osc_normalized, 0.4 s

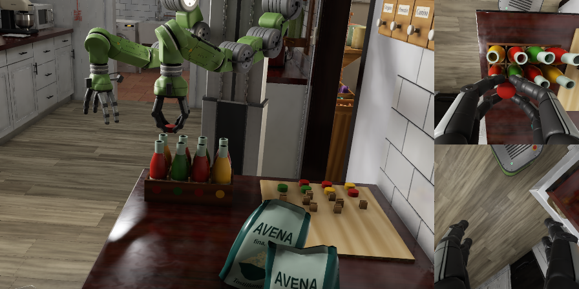R 419 -351 163, 0 0 -100, 49 87 0, 126, tips 18 -74 147, 18 74 147, -18 74 147, -18 -74 147. L 607 -6 224, -1 1 -100, -25 97 1, 5, tips 19 11 146, 18 -11 146, -18 -14 146, -18 14 147. Base. Camera 1736 460 604, -91 -26 -33, -30 95 6

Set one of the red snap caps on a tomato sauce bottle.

[0.000, 0.000, 0.000, 0.000, 0.000, 0.000, -1.00, 0.000, 0.000, 0.000, 0.000, 0.000, 0.000, 0.000, 0.000, 0.000, 0.000, 0.000, 0.000, 0.100, -0.155, 0.001, 0.000, 0.000, 0.000, 0.98, 0.000, 0.000, 0.000, 0.000, 0.000, 0.000, 0.000, 0.000, 0.000, 0.000, 0.000, 0.000, 0.000, 0.000, 0.000]
